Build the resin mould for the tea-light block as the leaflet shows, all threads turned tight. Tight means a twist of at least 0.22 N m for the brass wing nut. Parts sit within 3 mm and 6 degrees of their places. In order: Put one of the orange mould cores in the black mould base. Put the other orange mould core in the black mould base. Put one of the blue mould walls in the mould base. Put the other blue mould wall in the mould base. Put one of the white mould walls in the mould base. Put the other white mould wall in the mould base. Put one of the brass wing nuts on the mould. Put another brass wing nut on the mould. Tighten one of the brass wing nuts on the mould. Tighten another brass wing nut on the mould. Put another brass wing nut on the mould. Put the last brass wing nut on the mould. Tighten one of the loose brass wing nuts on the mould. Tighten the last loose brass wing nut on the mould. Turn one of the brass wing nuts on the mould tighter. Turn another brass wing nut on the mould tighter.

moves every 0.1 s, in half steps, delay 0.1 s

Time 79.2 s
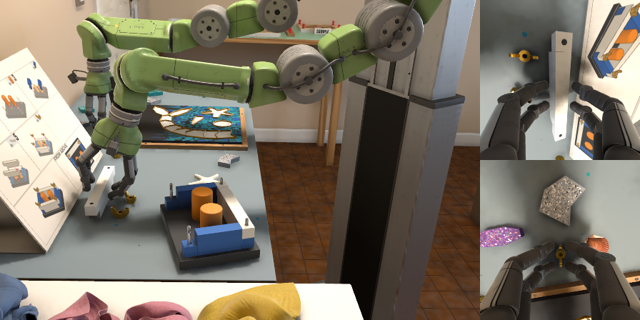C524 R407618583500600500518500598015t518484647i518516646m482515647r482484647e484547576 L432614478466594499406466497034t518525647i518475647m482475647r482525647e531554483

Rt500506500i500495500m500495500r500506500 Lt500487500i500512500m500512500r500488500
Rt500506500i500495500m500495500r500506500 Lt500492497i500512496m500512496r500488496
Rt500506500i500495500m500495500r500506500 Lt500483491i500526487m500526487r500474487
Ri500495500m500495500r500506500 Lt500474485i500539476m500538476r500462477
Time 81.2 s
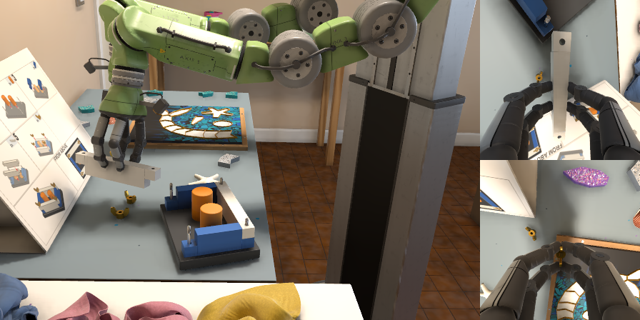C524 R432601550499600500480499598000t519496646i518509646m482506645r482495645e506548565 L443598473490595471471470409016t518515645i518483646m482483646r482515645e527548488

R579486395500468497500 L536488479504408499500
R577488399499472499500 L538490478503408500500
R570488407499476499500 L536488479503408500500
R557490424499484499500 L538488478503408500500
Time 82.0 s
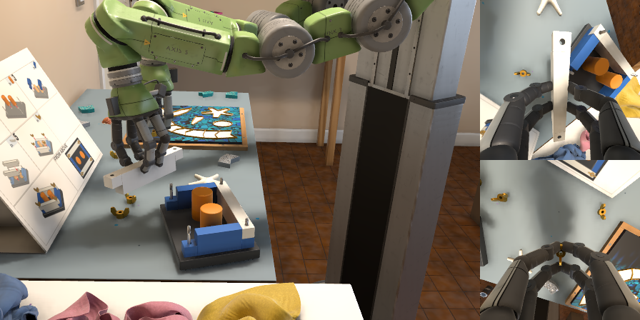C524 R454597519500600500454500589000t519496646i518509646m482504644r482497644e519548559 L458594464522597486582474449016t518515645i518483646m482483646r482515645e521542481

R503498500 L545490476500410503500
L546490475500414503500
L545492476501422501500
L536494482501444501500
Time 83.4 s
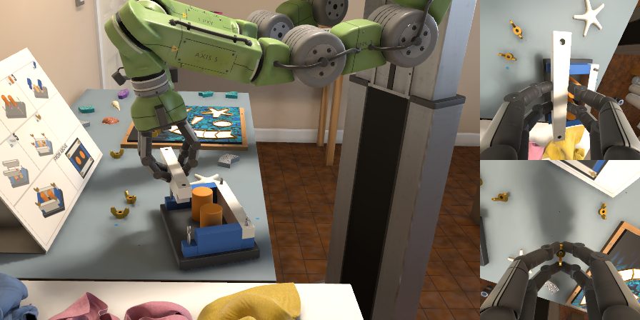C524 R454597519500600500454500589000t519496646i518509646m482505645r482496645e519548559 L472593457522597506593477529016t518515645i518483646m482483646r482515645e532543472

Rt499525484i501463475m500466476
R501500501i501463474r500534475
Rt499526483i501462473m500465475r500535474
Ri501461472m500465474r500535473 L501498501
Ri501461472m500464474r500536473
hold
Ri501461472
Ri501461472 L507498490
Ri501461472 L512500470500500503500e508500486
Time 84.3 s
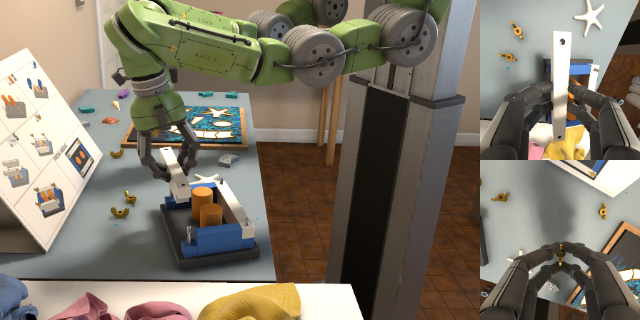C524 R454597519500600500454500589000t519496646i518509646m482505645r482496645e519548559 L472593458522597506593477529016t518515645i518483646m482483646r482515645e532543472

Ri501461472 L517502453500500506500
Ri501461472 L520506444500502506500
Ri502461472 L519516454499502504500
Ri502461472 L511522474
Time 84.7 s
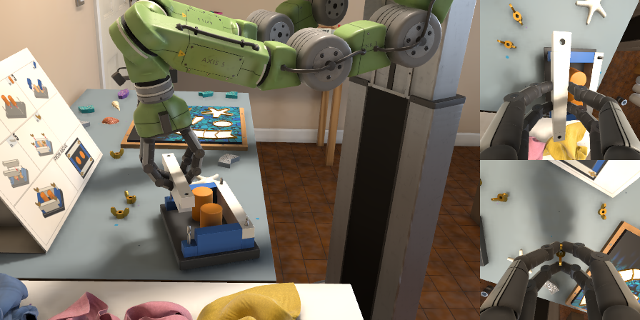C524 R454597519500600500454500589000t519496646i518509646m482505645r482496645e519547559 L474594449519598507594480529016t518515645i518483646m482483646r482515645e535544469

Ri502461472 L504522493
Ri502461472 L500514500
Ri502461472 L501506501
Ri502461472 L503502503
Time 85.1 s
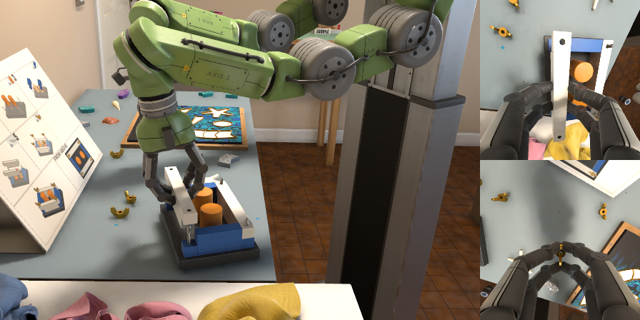C524 R454597519500600500454500589000t519496646i518509646m482505645r482496645e519548559 L475599446519598506594481528016t518515645i518483646m482483646r482515645e536548468

Ri502461472
Ri502461472 Lt500477489i500540473m500540473r500465481
Ri502461472
Ri502461472
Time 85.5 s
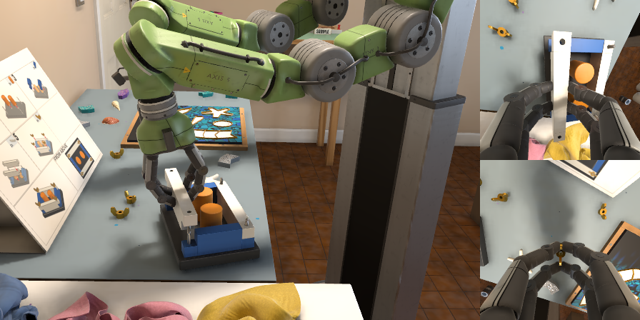C524 R454597519500600500454500589000t519496646i518509646m482505645r482496645e519548559 L475599446518598506594481528016t518515645i518483646m482483646r482516645e536548468

Ri502461472
Ri502461472
Ri502461472 L503500500
Ri502461472 L503504500
Ri502461472 L503506500e497498497
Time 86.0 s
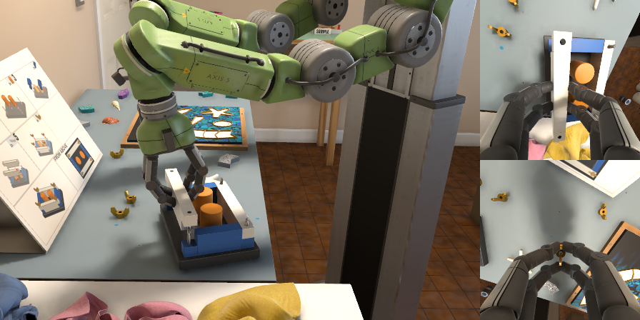C524 R454597519500600500454500589000t519496646i518509646m482505645r482496645e519547559 L475600446518598506594481528016t518516645i518484646m482484646r482516645e536548468

Ri502461472 L501506499e497496497
Ri502461472 L501508501e497500497
Ri502461472 L501510501501500501500e501506499
Ri502461472 L503508500503500506500
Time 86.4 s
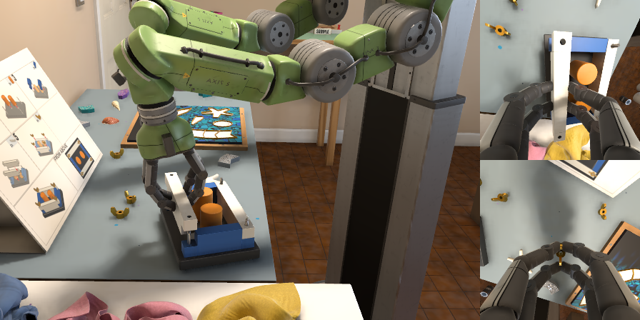C524 R454597519500600500454500589000t519496646i518509646m482505645r482496645e519547559 L475602446518598506594481528016t518516645i518484646m482484646r482516645e536548468

Ri502461472 L504508499503500506500
Ri502461472 L503508500503502503500
Ri502461472 L503506500
Ri502461472 L503502497500500500500
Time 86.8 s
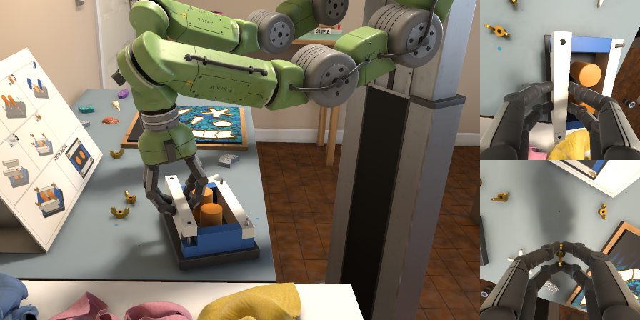C524 R454597519500600500454500589000t519496646i518509646m482505645r482496645e519547559 L475604446516598508595482527016t518516645i518484646m482484646r482516645e537550467

Ri502461472
Ri502461472 L501498499497496500500
Ri502461472 L501500499
Ri503461472 L501502499496498499500
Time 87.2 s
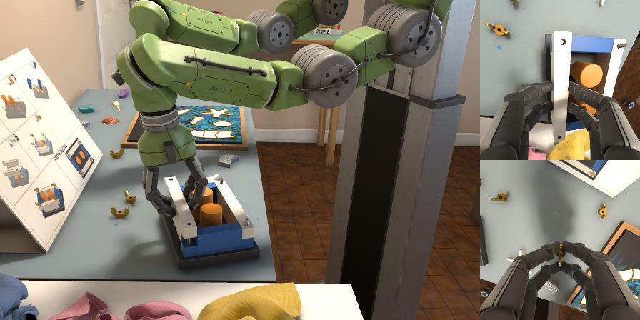C524 R454597519500600500454500589000t519496646i518509646m482505645r482496645e519547559 L475604446516598507594482529016t518516645i518484646m482484646r482516645e537551467

Ri503461472 L501506501496500496500
Ri503461472 L501508501500500494500
Ri503461472 L500510500501502496500
Ri503461472 L500510500501502496500
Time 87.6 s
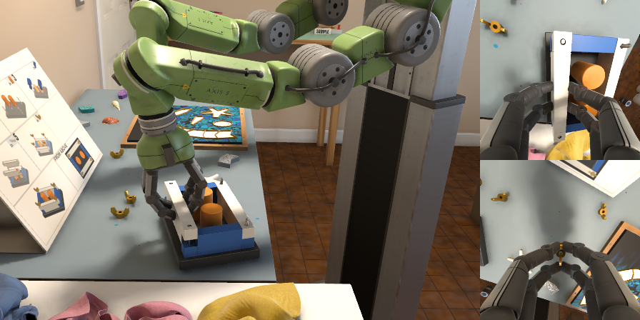C524 R454597519500600500454500589000t519496646i518509646m482505645r482496645e519547559 L475606446519598506593480529016t518516645i518484646m482484646r482516645e536551468

Ri503461472 L503510500501500496500
Ri503461472 L503508500
Ri503461471 L503506500
Ri503461471
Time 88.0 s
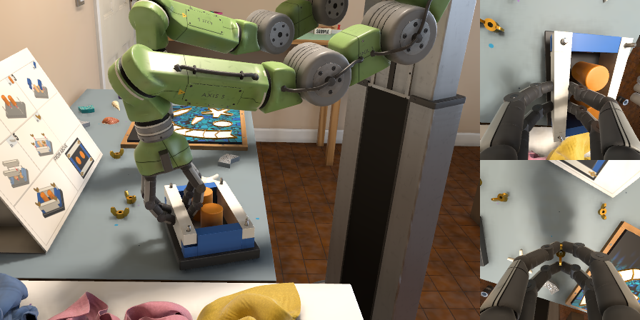C524 R454597519500600500454500589000t519496646i518509646m482505645r482496645e519547559 L475608446522597507593477529016t518516645i518484646m482484646r482516645e534550467

Ri503461471 L503502500
Ri503461472
Ri503461472
Ri503461472 Lt500488495i500523489m500522489r500481492
Ri503461472 Lt500501500i500501500m500501500r500499500
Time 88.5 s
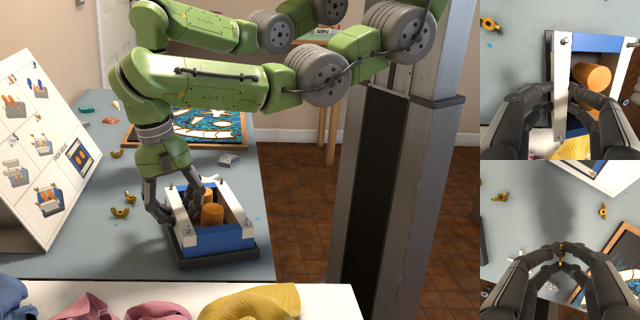C524 R454597519500600500454500589000t519496646i518509645m482505645r482496645e519547559 L475609445521597507593477529016t518516645i518484646m482484646r482516645e534550467

Ri503461472 Li500499500m500499500r500501500
Ri503461471 Lt500501500i500499500m500499500r500501500
Ri503461471 Lt500501500i500499500m500499500r500501500
Ri503461471 Lt500502500i500499500m500499500r500502500
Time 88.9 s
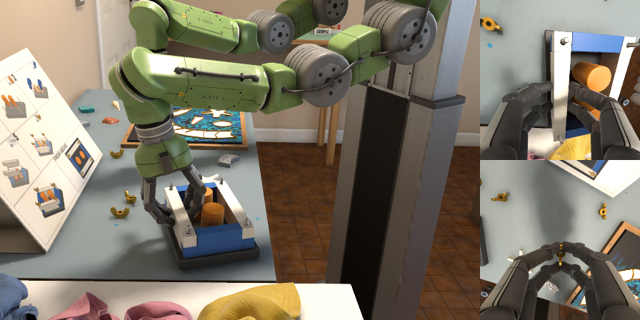C524 R454597519500600500454500589000t519496646i518509645m482505645r482496645e519547559 L475609445521597507593478529021t518518646i518481646m482481646r482518646e534550467

Ri503461472 Lt500506500i500495500m500495500r500506500
Ri503461471 Li500495500m500495500r500507501
Ri503461471 Lt500503501r500508501
Ri503461471 Lt500501501i500498500r500507501
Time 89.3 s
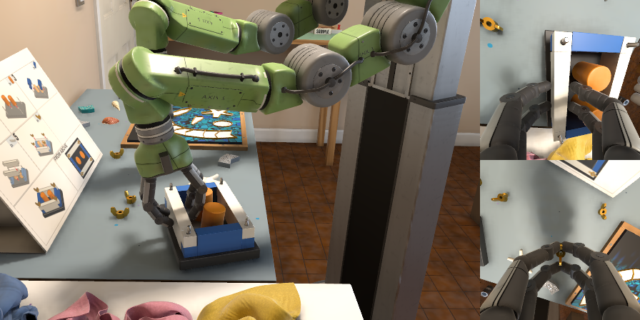C524 R454597519500600500454500589000t519496646i518509645m482505645r482496645e519547559 L475609445521597507593478529030t518524646i518477647m482477646r482521646e534550467

Ri503461471 L501498501r500507500
Ri503461471 L501496501
Ri503461471 L500482500r500506501
Ri503461471 L499460499
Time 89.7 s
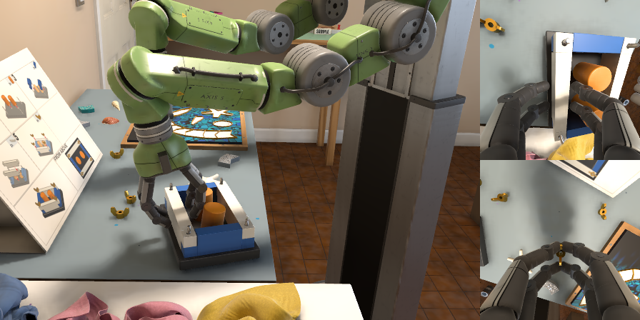C524 R454597519500600500454500589000t519496646i518509645m482505645r482496645e519547559 L474608446521597507593477529033t518525647i518475647m482475646r482526646e534550467

Ri503461471 L490448502500520503500r500502501
Ri504461471 L478452512499550507500r500497500
Ri504461471 L464468523497576509500
Ri504461471 L457486531499586510500r500497499
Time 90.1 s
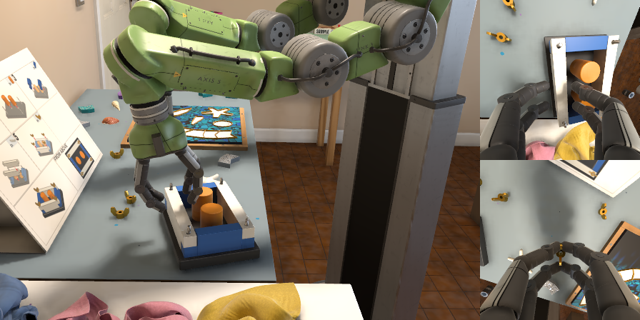C524 R454597519500600500454500589000t519496646i518509645m482505645r482496645e519547559 L472600446520598503597480514033t518525647i518475647m482475646r482529647e532546468

Ri504461471 L455500532502588510500
Ri504461471 L457504533504588510500r500499500
Rt498526483i504461471 L457504531506590508500
Ri504461471 L458504529507590510500
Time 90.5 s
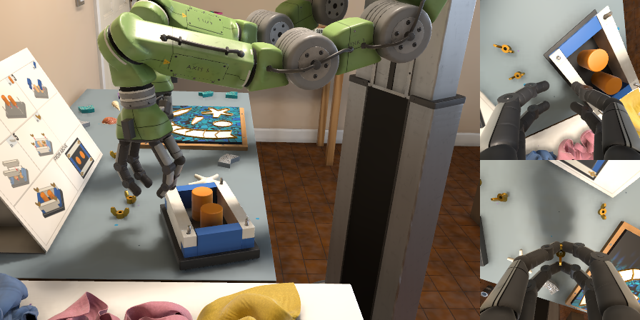C524 R454597519500600500454500589000t519496646i518509645m482505645r482496645e519547559 L462599452512599494588486454033t518525647i518475647m482475646r482526646e529544473

Ri504461471 L458506529509588508500e486488509
Rt499526483i504461471 L458510529510588507500e482484505
Ri504461471 L458512529509586505500e476480502
Ri504461471 L460518528509580505500e472480501
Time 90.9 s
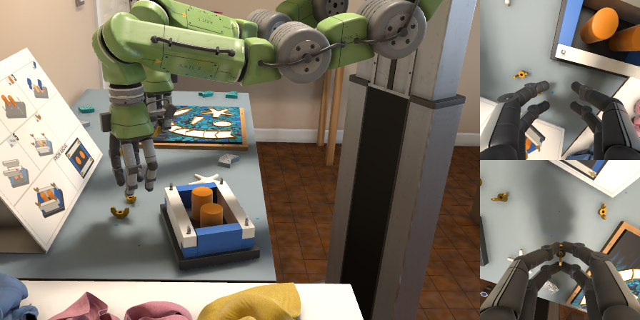C524 R454597519500600500454500589000t518495646i518509645m482505645r482496645e519547559 L452601458504600495542494410033t518525647i518475647m482475646r482525647e526542475

Ri504461471 L468518522507564504500e472478501
Ri504461471 L480518515506542503500
Ri504461471 L490512507504522501500
R503498500i504461471 L499508501
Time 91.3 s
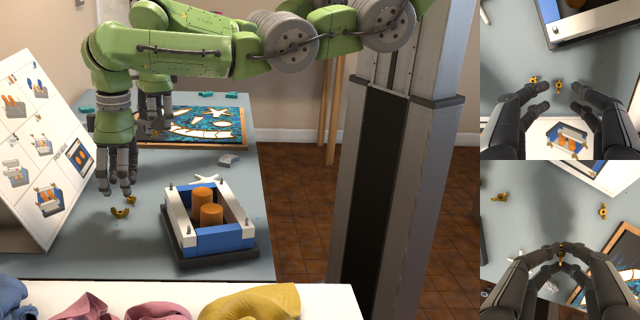C524 R454597519500600500454500589000t518495646i518509645m482505645r482496645e519547559 L445605463500600499497499400033t518525647i518475647m482475646r482525647e521538476

Ri504461471 L503504500
Ri504461471
Ri504461471 L503500500
Ri504461471 L503500500
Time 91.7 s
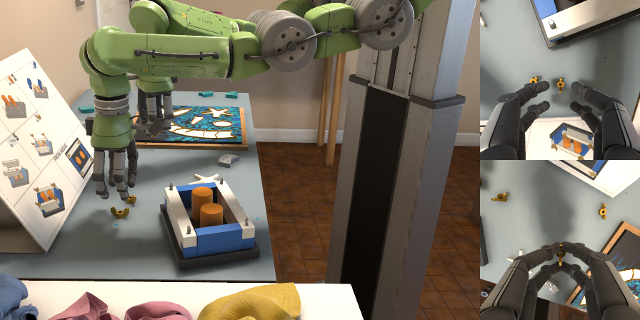C524 R454597519500600500454500589000t518495646i518509645m482505645r482496645e519547559 L444606463500600500494500400033t518525647i518475647m482475646r482525647e520537475

Ri504461471
Ri504461471
Ri504461471
Ri504461471 L503506500t500495500i500505500m500505500r500495500
Ri504461471 L503518500
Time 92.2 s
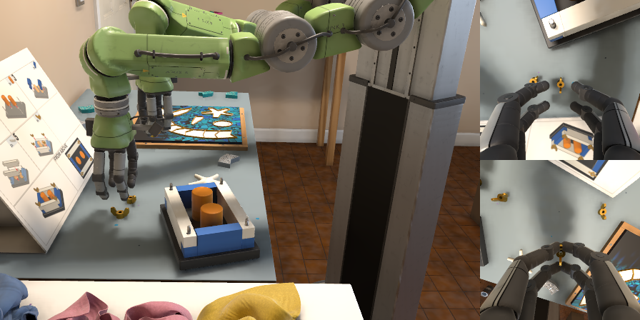C524 R454597519500600500454500589000t518495646i518509645m482505645r482496645e519547559 L444607463500600500494500400033t518524647i518476647m482476646r482525647e520538475

Ri504461471 L503532500t500495500i500505500m500505500r500495500
Ri504461471 L503540500t500495500i500505500m500505500r500495500
Ri504461471 L503540500t500497499i500504499m500504499r500496499
Ri504461471 L504534499t500489496i500515494m500515494r500484494
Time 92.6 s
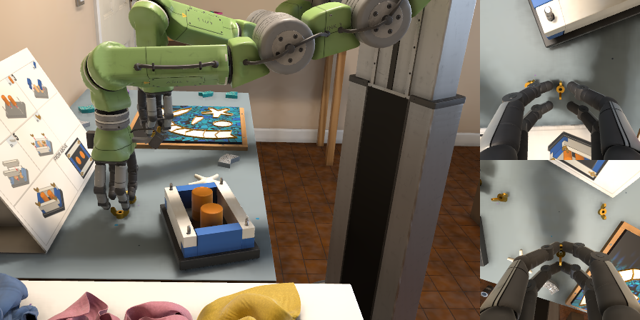C524 R454597519500600500454500589000t518495646i518509645m482505645r482496645e519547559 L444614463500600500494500400019t518517647i518482647m482482646r482519647e520538475

Ri504461471 L503520500499500501500t500498499i500503499m500503499r500497499
Ri504461471 L503508500t500493498i500510497m500509497r500490497
Ri504461471 Lt500505502i500494503m500494503r500506503
Ri504461471
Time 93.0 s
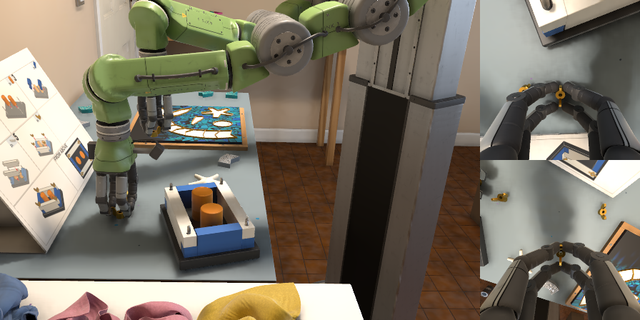C524 R454597519500600500454500589000t518495646i518509645m482505645r482496645e519547559 L444618463500600500494500400004t518511644i518491644m482491643r482509644e519539475

Ri504461471 Lt500505502
Ri504461471 Lt500497501i500502501m500502501r500497501
Ri504461471
Ri504461471 Lt500495500i500504500m500504500r500495500
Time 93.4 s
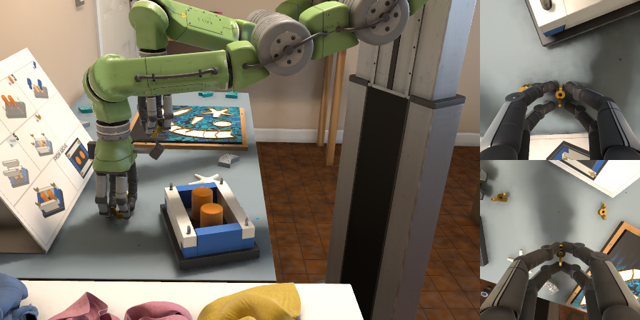C524 R454597519500600500454500589000t518495646i518509645m482505645r482496645e519547559 L444618463500600500494500400011t518514647i518486647m482486646r482514647e519539475

Ri504461471 Lt500495500i500505500m500505500r500494500
Ri504461471 Lt500495500i500505500m500505500r500495500
Ri504461471 Lt500495500i500505500m500505500r500494500
R511498491500494500500i504461471 L506486500500496500500t500499499i500501499m500501499r500498499
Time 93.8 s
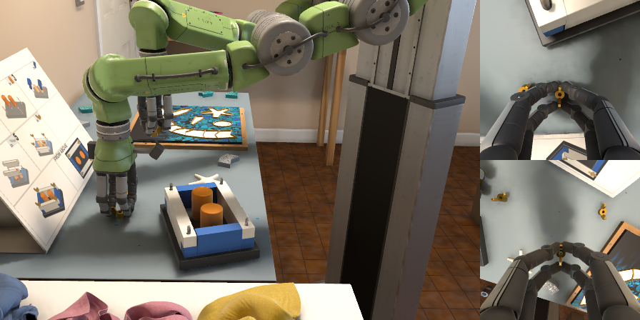C524 R454597519500600500454500589000t518495646i518509645m482505645r482496645e519547559 L444618463500600500494500400002t518508647i518491647m482491647r482508647e519539475

R528498477500486500500i504461471 L506466500500490500500t500489494i500517491m500516492r500483491
R550496457500472500500i504461471 L511446491500470500500t500478487i500531480m500531481r500469480
R570494439500456500500i504461471 L522436480500444500500t500472482i500539472m500539472r500461471
R585494426500444500500i504461471e520508488 L538442467500424500500
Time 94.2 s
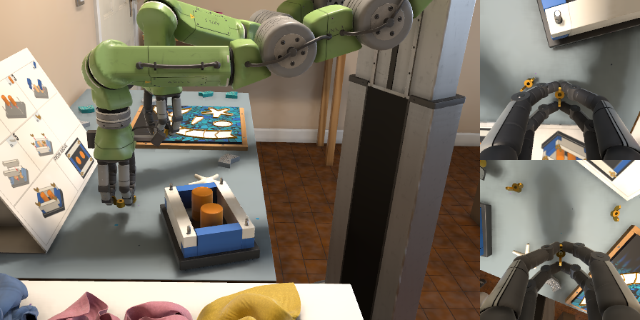C524 R461597513500600500442500581000t518495646i518509645m482505645r482496645e521547559 L445610462500600500509500400000t519506646i518493646m482493646r482506646e521540475

R592494419500436500500i504461471 L550460457500414500500r500463473
R593494415500434500500i504461471 L556476451501412499500m500536474r500464473
R592494416499434499500i503461471 L556484448501412499500
R585496423499440499500i503461471 L554488449501412499500
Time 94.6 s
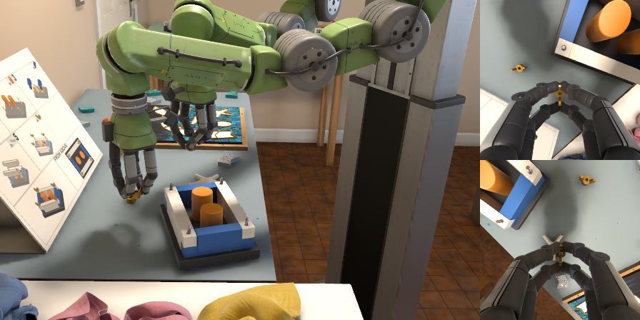C524 R479596496499600501412499548000t518495646i518509645m482505645r482496645e526548557 L455603453499600500564501423000t519506645i518493645m482496644r482503645e529545472

R575500433499450499500i503461471 L551488452499410499500
R558502448499466499500i503461471 L550488454499412499500
R539504468499482499500i503461471 L553488454500412500500
R520504485499492499500i503461471 L553488454501412499500
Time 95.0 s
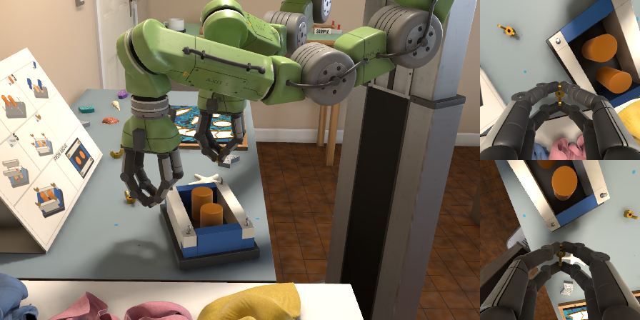C524 R493596483499600501402499518000t518495646i518509645m482505645r482496645e527547552 L465600443499600500597501476000t519506645i518493645m482495645r482504645e537550469

R508504494i503461471 L553486454501412499500
Ri503461471 L553486451499412499500
R503500500i503461471 L556488448499412499500
R501500501i503461471 L557488449501416499500e527506481
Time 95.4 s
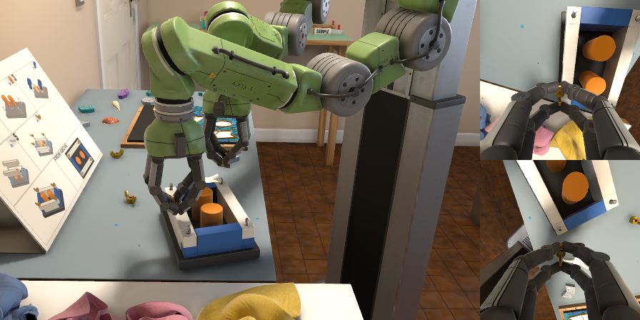C524 R495597482500600500401500516000t518495646i518509645m482505645r482496645e528547551 L476598433499600500592501539000t519506645i518493645m482495644r482504645e543554466

Ri503461471 L556490451501424499500e525504483
Ri503461471 L546492458499440499500e520504485
Ri503461471 L535498470499464499500e513504490
Ri503461471 L519500483500484500500e507502493
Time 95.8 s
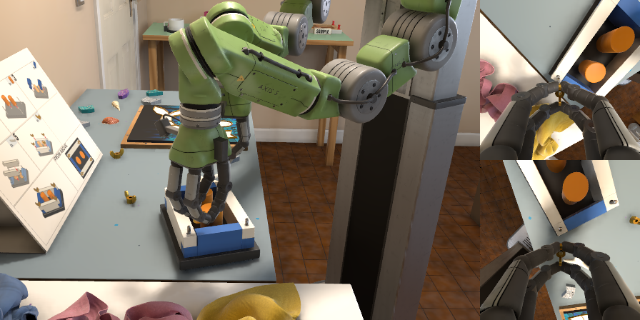C524 R495597482500600500401500516000t518495646i518509645m482505645r482496645e528547551 L486596423500600500562500578000t519506645i518493645m482495644r482504645e549556462

Ri503461471 L511502491e503502494
Ri503461471 L506502497499500499500e500502497
Ri503461471 Le499500499
Ri503461471 L501500504i501538473r500464473
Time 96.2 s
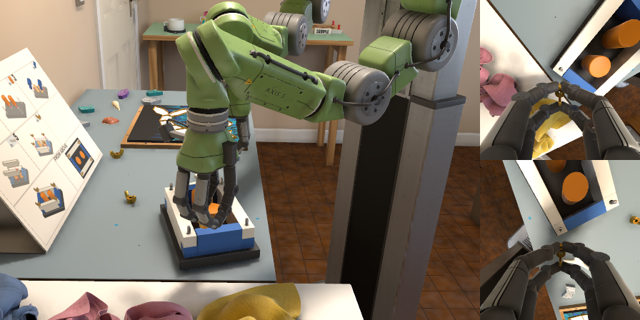C524 R495597482500600500401500516000t518495646i518509645m482505645r482496645e528547551 L488597421500600500559500581000t519506645i518493645m482495645r482504645e550556461

Ri503461471 Li501538473
Ri503461471 Li501538473
Ri503461471 L501498501t498474483i502538473
Ri503461471 Li502538473
Ri503461471 Li502538473
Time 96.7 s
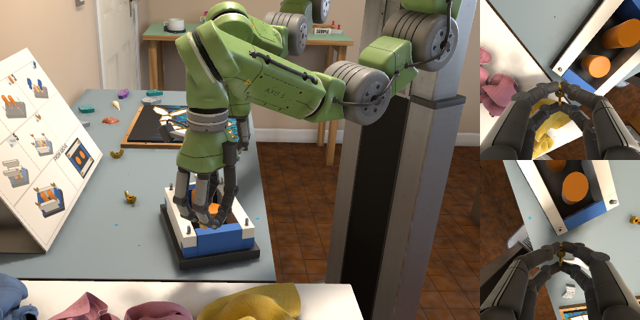C524 R495597482500600500401500516000t518495646i518509645m482505645r482496645e528547551 L488597421500600500559500581000t519506645i518493645m482495645r482504645e550556462

Ri503461471 Lt499474483i502538473
Ri503461471 Li502538473
Ri503461471 Li502538473
Ri503461471 Li502538473
Ri503461471 Li502538473
Ri503461471 Li502538473
R500500500i503461471 L499498504i502538473
R497500483497500489500i503461471 L486500514i502538473
R494500466495500479500i503461471 L474502525i502538473
R489502462497500480500i503461471 L471504525i502538473
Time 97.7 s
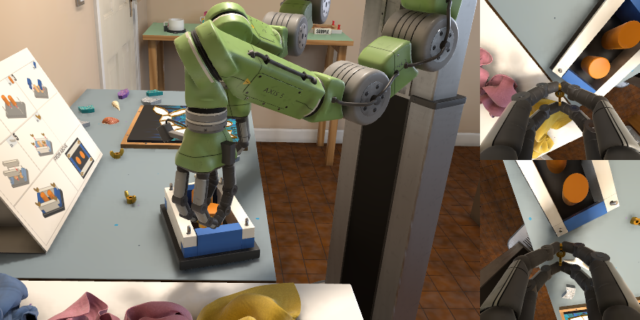C524 R495597480503600500401503516000t518495646i518509645m482505645r482496645e527547549 L487597422500600500559500581000t519506645i518493645m482495645r482504645e550556462

R491504469500500489500i503461471 L476504519i502538473
R497504483499500496500i503461471 L488504513i502538473
R503504494i503461471 L497502509i502538473
Ri503461471 L503500506i502538473
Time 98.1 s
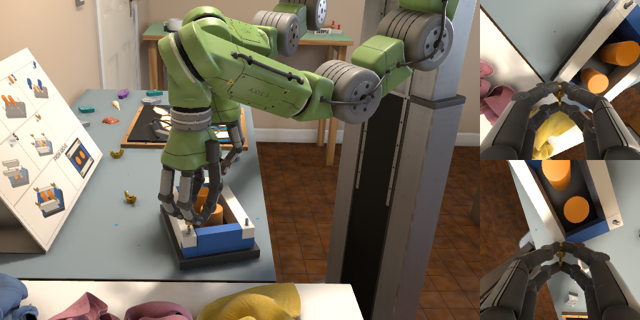C524 R493598474513599499402513516000t518495646i518509645m482505645r482496645e522546542 L482598426501600500559500581000t519506645i518493645m482495645r482504645e547556463

Ri503461471 Li502538473
R501500501i503461471 L501500501i502538473
Ri503461471 Li502538473
Ri503461471 Li502538473
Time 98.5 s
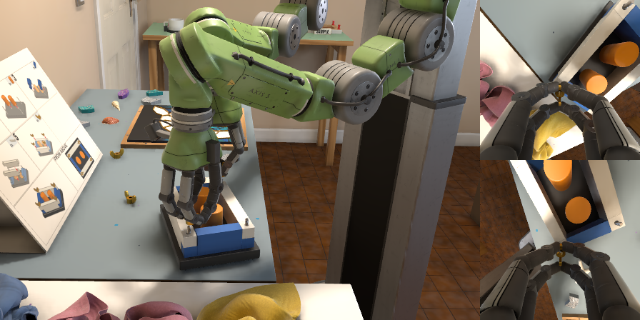C524 R493599474512599498402513516000t518495646i518509645m482505645r482496645e522546542 L482599426500600500559500581000t519506645i518493645m482495645r482504645e547557463

Ri503461471 Li502538473
Ri503461471 Li502538473
R501498501i503461471 L501498501i502538473
R499498501i503461471 Li502538473
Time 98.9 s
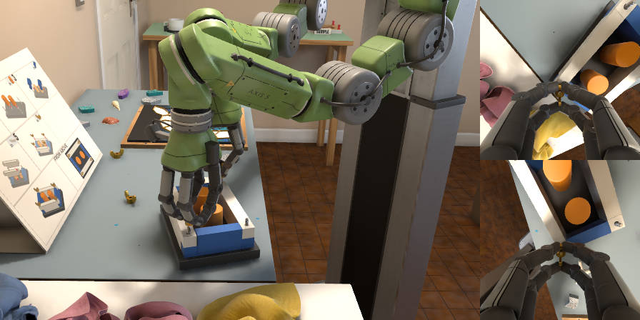C524 R493599473512599498402513516000t518495646i518509645m482505645r482496645e522546542 L482599426500600500559500581000t519506645i518493645m482495645r482504645e547557463

R497502500i503461471 L500502500i502538473
R500506500i503461471 L500506500i502538473
R501508501i503461471 L500508503i502538473
R501508501i503461471 L500506503i502538473
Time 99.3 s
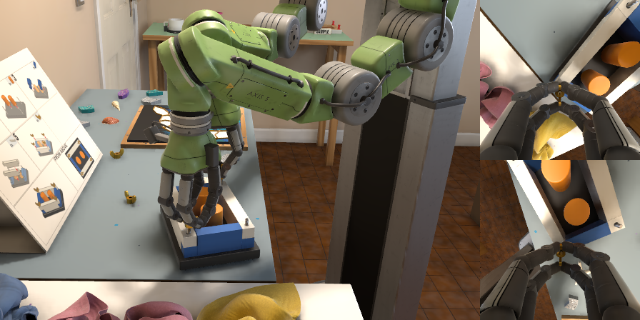C524 R493600473513599498402513516000t518495646i518509645m482505645r482496645e522547542 L482600426500600500559500581000t519506645i518493645m482495645r482504645e547557463

R500508503i503461471 L501506501i503538473
R501512504i503461471 L501510501i503538473
R500514503i503461471 L501514501i503538473
R499494499i503461471 L500500500i503538473
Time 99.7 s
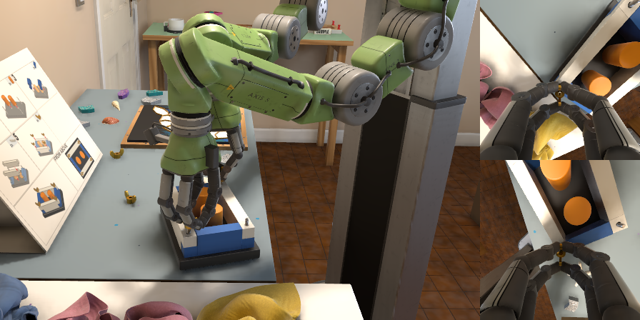C524 R493602473512599498402512516000t518495646i518509645m482505645r482496645e522547542 L482600426500600500559501581000t519506645i518493645m482495644r482504645e547557463

R499488499i503461471 L501498501i503538473
R500492500i503461471 L501500501500500500500i503538473
Ri503461471 Li503538473
Ri503461471 Li503538473
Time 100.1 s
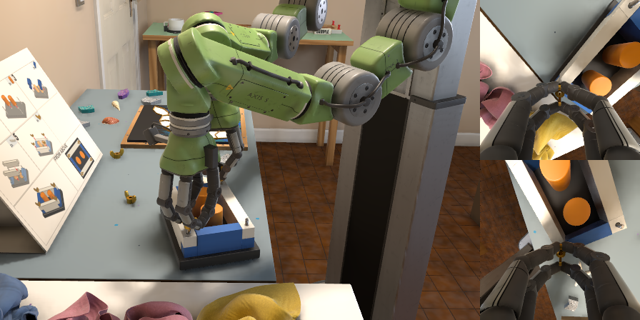C524 R493601473513599498402513516000t518495646i518509645m482505645r482496645e522547542 L482600426500600500559500581000t519506645i518493645m482495645r482504645e547557463

Ri503461471 Li503538473
Ri503461471 Li503538473
R501502501i503461471 L501500504t499475484i503538473
R501506501i503461471 Li503538473
R501508501i503461471 Li503538473
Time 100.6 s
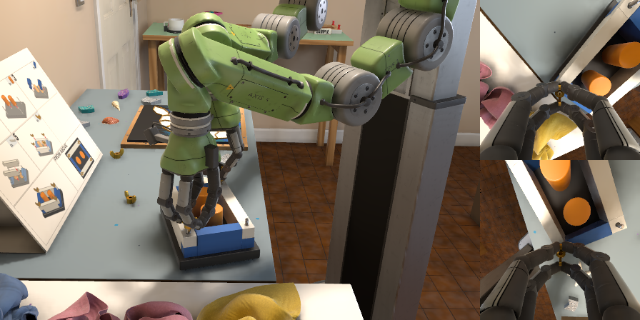C524 R493601473512599498402513516000t518495646i518509645m482505645r482496645e522547542 L482600426500600500559500581000t519506645i518493645m482495645r482504645e547557463

R501508501i503461471 Li503538473
Ri503461471 Li503538473
R500502500i503461471 Li503538473
R501500501i503461471 Li503538473
Ri503461471 Li503538472
Ri503461471 Li503538472
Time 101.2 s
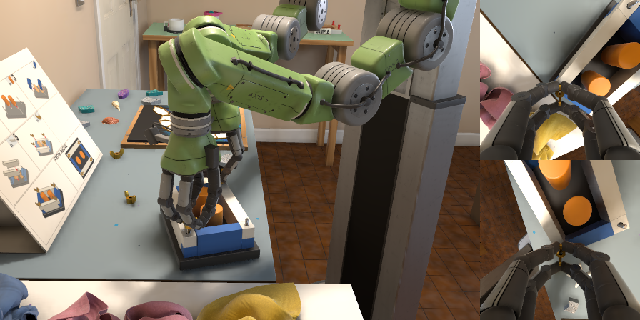C524 R493602473512599498402513516000t518495646i518508645m482505645r482496645e522548542 L482600426500600500559500581000t519506645i518493645m482495645r482504645e547557463

Ri503461471 Li503538472
Ri503461471 Li503538472
Ri503461471 Li503538472
R500498500i503461471 L501496501i503538472
Ri503461471 L501492501i503538472
Ri503461471 L501488501i503538472
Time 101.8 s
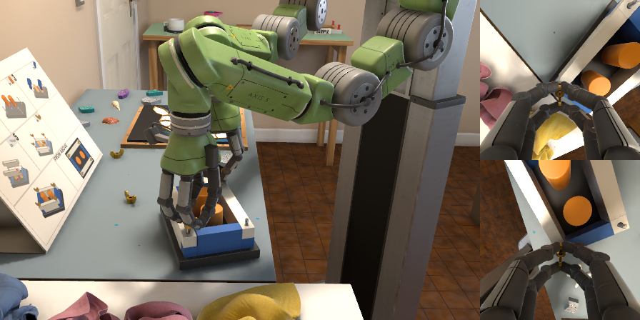C524 R493602473512599498402513516000t518495646i518508645m482505645r482496645e522548542 L482600426500600500559500581000t519506645i518493645m482495645r482504645e547557463

Ri503461471 L501490501i503538472
Ri503461471 L501492501i503538472
Ri503461471 Li503538472
Ri503461471 Li503538472
